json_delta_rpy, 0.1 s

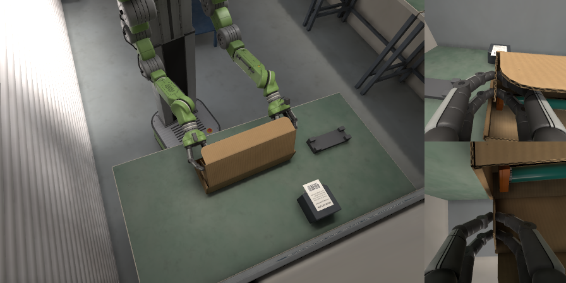R 637 -250 1002, 91 -18 -38, 20 98 2, 0, tips 19 -8 146, 18 6 146, -18 6 147, -18 -8 147. L 696 145 1002, 92 -10 -38, -10 -99 2, 0, tips 18 7 146, 18 -6 146, -18 -7 147, -18 6 146. Base. Camera 965 -473 1936, -38 29 -88, 55 84 4

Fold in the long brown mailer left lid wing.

{"right": {"position": {"x": -4.4, "y": 0.9, "z": -5.2}, "rotation": {"roll": -0.6, "pitch": -3.9, "yaw": 0.0}}, "left": {"position": {"x": -3.9, "y": 0.6, "z": -5.4}, "rotation": {"roll": -0.6, "pitch": -4.1, "yaw": 0.1}}}
